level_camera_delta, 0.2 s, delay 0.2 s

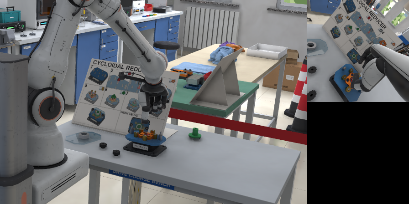R 12 614 1885, 0 100 1, 4 -1 100, 26, tips 24 33 155, 24 100 157, 9 61 105, -14 58 93, -30 55 84. Base. Camera 1565, 2 27 96, 100 -7 0

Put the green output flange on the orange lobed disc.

R554490488499537500501t500499500i500501500m500500500r500500500l501501500 B500500500
